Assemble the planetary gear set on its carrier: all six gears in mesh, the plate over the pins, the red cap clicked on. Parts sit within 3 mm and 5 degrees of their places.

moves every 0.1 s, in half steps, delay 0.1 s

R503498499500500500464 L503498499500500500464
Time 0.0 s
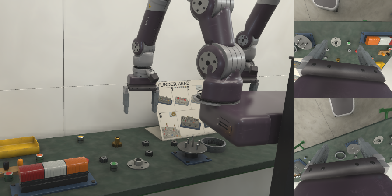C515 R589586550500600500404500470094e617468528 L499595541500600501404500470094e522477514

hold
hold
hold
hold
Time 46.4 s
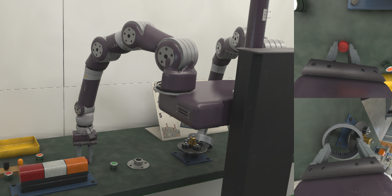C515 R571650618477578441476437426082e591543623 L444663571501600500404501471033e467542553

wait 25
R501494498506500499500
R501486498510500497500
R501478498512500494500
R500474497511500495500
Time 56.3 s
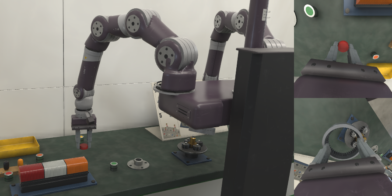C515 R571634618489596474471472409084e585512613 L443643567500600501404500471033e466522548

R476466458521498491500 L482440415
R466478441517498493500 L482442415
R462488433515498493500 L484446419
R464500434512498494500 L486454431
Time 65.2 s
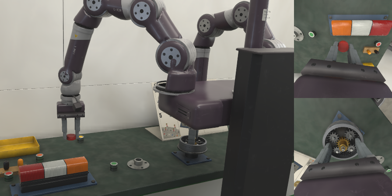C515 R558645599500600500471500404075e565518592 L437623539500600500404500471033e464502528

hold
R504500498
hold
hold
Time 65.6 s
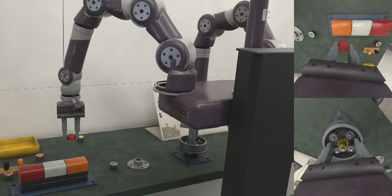C515 R558645598500600501471501404068e566518591 L437623539500600500404500471033e464502528

hold
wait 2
R501466498 L531496512
R500436497498500499500 L561496529
R487426493498504499500 L583496538
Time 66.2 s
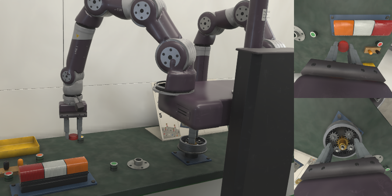C515 R558640598500600501471501404068e566516591 L440623541500600500404500471033e465502529

R479440488500510500500 L585496539
R484466488500508500500 L557498524
R492486494 L524498508
hold
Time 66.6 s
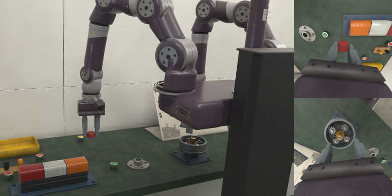C515 R555630597500600500467500406068e562504590 L454623547500600500404500471033e472499536

hold
hold
R501498498499500502492 L504498501
R479498488499508502500 L519498508
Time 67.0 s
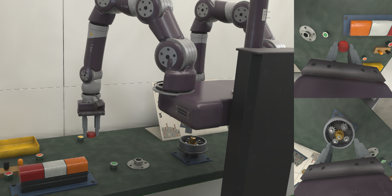C515 R554630597500600500467500406068e561504590 L454623547501600500404501471033e472499536

R453496476500518500500 L535498516
R442500471500522500500 L532498513
R447504474500520500500
R452504478500518500500
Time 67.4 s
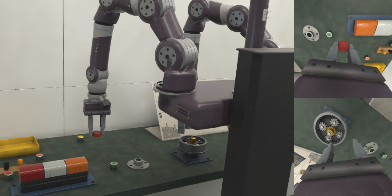C515 R545631592500600500456500410060e554503587 L459623550500600500404500471033e475498539

R455504480499516502500
R444510475499520502500
R429518468500526503500
R415526463500530500500
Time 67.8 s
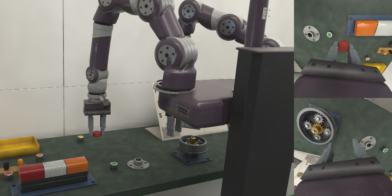C515 R534633587500600500444499417060e545505583 L459623550501600500404501471033e474498539

R408530463500532500500
R402530461500532497500e478550445 Le517506490
R399528462499532494500e484556444
R403524464503536492500
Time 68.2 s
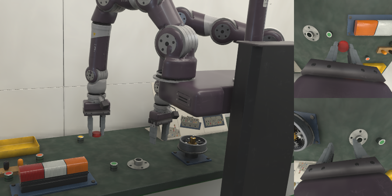C515 R518640578498600497428497431060e535513575 L458624550501600500404501471033e473498540

R413516467505534496500
R440514474502522501500
R471512486500510503500
R491504496e499508494 Le492498504
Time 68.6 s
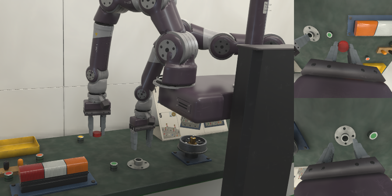C515 R501644572501600500416501446060e532524565 L459623550501600500404501471033e475499539

hold
R503498500499500502500
hold
hold
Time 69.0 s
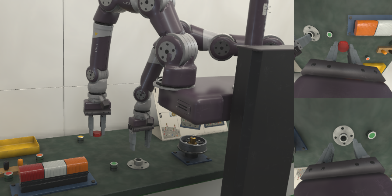C515 R501644572500600500415500447060e532524565 L459623550500600500404500471033e475498539

hold
R499524502
R498548503
R499560502
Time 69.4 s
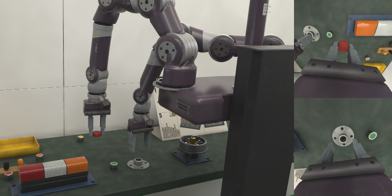C515 R500648572500600500415500447060e532526565 L459623550500600500404500471033e474498539

R499558502
R503550500
R503538500
R503518500
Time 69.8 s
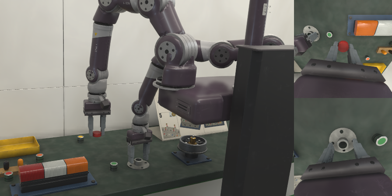C515 R500659573501600500415501447060e531539565 L459623550500600500404501471033e475498539

R503504500
hold
R501498498500500500460
R501498498500500500460
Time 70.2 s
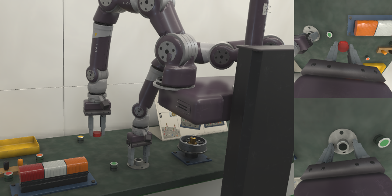C515 R500661573500600500415500447060e532542565 L459623550500600500404501471033e474498539

R503500500500500500460
R503500500502500501490
R503500500500500500490
R503500500500500500490
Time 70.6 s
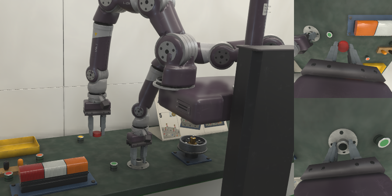C515 R500661573500600500415500447035e532542565 L459623550500600500404501471033e474498539

hold
hold
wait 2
R504466498
R506432499
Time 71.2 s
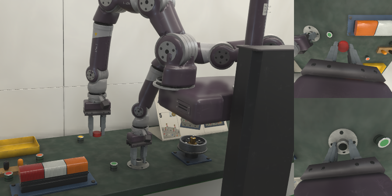C515 R500661573501600500415501447035e532542565 L459623550501600500404501471033e474498539

R515412506
R535412516 L509496501
R559426528 L535496516
R581442539 L568496532
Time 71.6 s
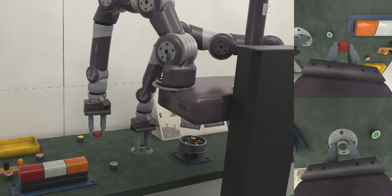C515 R504644575500600500415500447035e532525567 L460623550501600500404501471033e475498539

R592454544 L592498544
R596456545500502500500 L602498549
R596454545 L606498552
R593456542 L602496549
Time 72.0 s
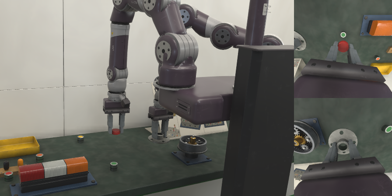C515 R523634584499600500415499447035e538510576 L479623560500600500404500471033e485497549

R593462542 L602496549
R596466545 L603494552500500500500
R599472547 L603494555
R595478546 L601494555
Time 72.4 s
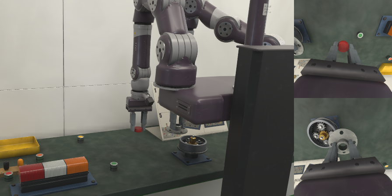C515 R542627594499600500415500448035e547501587 L500623570500600500404500471033e501497561

R576494538 L585496549
R556510525 L565496537
R529518514 L535494520
R510516503
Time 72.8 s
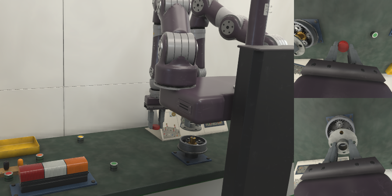C515 R556627601499600500415499448035e557499598 L516623579500600500404500471033e517497570

R501510498 L499496502
hold
R501500498
hold
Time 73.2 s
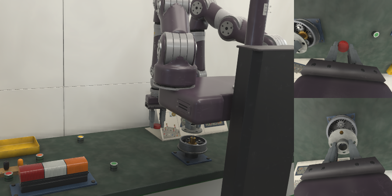C515 R556629601500600500415500448035e557502600 L517623580501600500404501471033e518496569

hold
hold
hold
hold
hold
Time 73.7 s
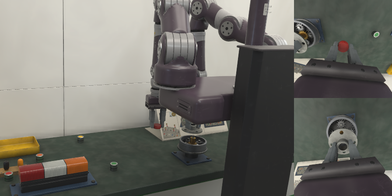C515 R557630601500600500415500448035e557502600 L517623580500600500404500471033e518496569

L500500497
hold
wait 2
R508516489
R516532482
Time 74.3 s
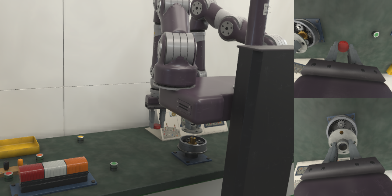C515 R557630601500600500415500448035e557502600 L516623580500600500404500471033e518496569

R511532485500500500500 L501498498
R505524494
R501520498
R501518498
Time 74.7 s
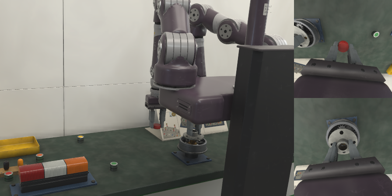C515 R559637599500600500415500448035e555509602 L516623580500600500404500471033e518496569

R501510498
hold
hold
hold
R501510498
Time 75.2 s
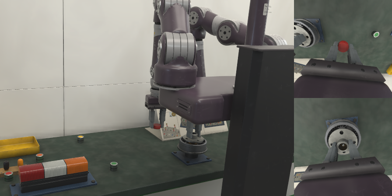C515 R559639599500600500415500448035e555512602 L516623580500600500404500471033e518496569

R501522498
R501522498
R500516500500500500514
R501510498
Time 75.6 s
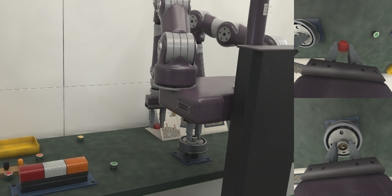C515 R558642599500600500415500448035e554515603 L516623580500600500404500471033e518496569

hold
hold
hold
hold
R501466498
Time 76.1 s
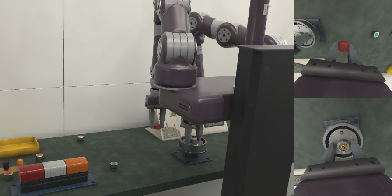C515 R559644599500600500415500448049e554517603 L517623580500600500404500471033e518496569

R504436501 L504498501
R519430508 L529498511
R539446518 L557500527
R564470534e532472513 L580500540e567504536
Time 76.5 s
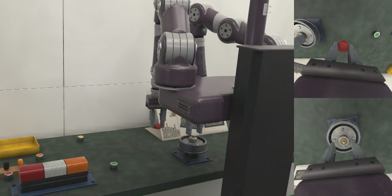C515 R560634600500600500415500448049e557507603 L518623581501600500404501471033e520496570

R585492547 L591498548e574504524
R595504554 L594500551e577510506
R596506552 L595498554e573514498
R594508551 L594498548e567516496
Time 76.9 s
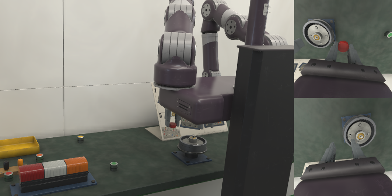C515 R575631609499600499415499448049e573503613 L536623590500600500404500471033e534498575

R589510547 L588500542e561522497
R573508538 L571510534501500498500
R553506529 L551522525
R528502516 L528524513
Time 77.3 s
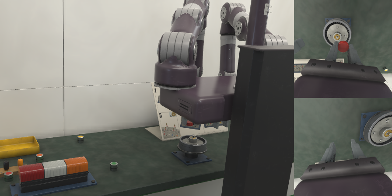C515 R594633619499600499415499447049e593505621 L554624599500600500404500471033e547502575

L509520504
L498512499
hold
hold
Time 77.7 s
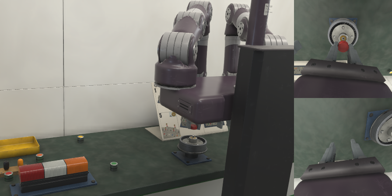C515 R597633622500600499415499448049e597506622 L558629601501600500404501471033e549507576

hold
L504514491
L507530487500500497500
L504534488
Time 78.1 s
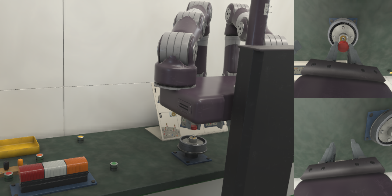C515 R597633621500600500415500448049e597506622 L558630601501600500404501471033e550508576

L501524496
L501520496
L500516497
L500508497
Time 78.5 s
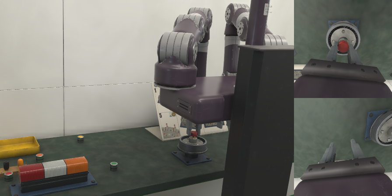C515 R597633622500600500415500448049e597506622 L559636600502600500404502471033e550513578

hold
L500506497
hold
R500498497
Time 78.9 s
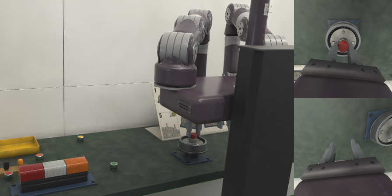C515 R597634622500600500415500448049e597506622 L559638600502600500404502471033e550514578

L500502497
L500506497
L501510498
L501512498
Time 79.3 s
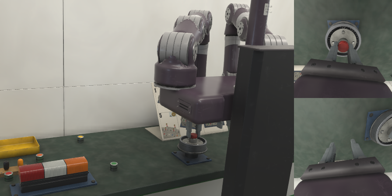C515 R597633621500600500415500448049e597506622 L559638600502600500404502471033e551515578

L501512498
hold
L501504498
L501496498
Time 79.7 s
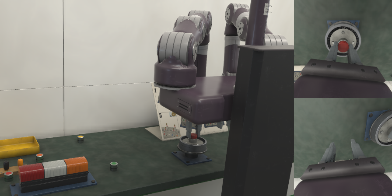C515 R597634621500600500415500448049e597506622 L559639600502600500404501471033e551515578

L501494498
hold
hold
hold
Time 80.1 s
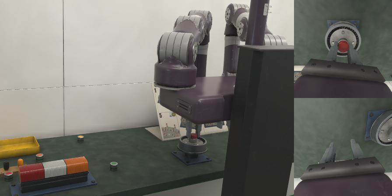C515 R597634622500600500415500448049e597506622 L559639600502600500404501471033e551515578

L501498498498500499514
L501500498
L501500498501500498500
hold
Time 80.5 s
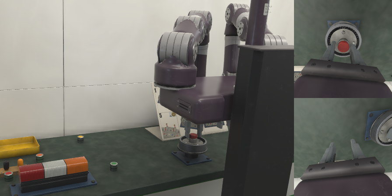C515 R597634621500600500415500448049e597506622 L559639600502600499404502471047e550515578

hold
hold
hold
hold
L494464495500500503500
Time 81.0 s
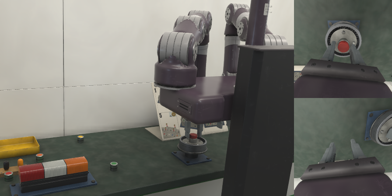C515 R597634621500600500415500448049e597506622 L559639600502600500404502471047e550515578

L484430491
L467414481500500503500
L449412471500500503540
L437412467499500502540
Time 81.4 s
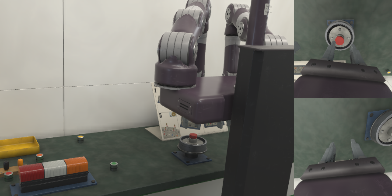C515 R597634622500600499415499448049e597506622 L554625597501600500404501472049e548504576

L434416465499500502530
L440426467
L448436470
L467460481
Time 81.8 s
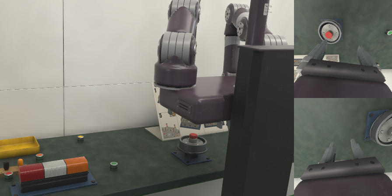C515 R597634621500600500415500448049e597506622 L542609591500600501404501472094e538487568

L485482489
L495494494
hold
hold
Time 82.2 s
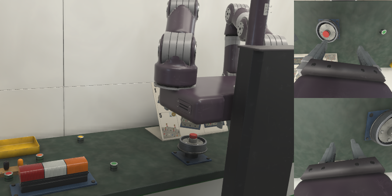C515 R597634622500600500415500448049e597506622 L539605589500600500404500472094e535482565

hold
hold
hold
L498498496
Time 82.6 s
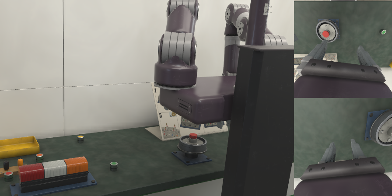C515 R597634621500600500415500448049e597506622 L539605589500600500404500472094e535482565

hold
hold
hold
hold
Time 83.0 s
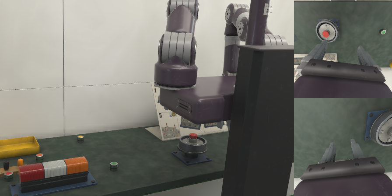C515 R597634622500600500415500448049e597506622 L538605589500600500404500472094e535482565

done
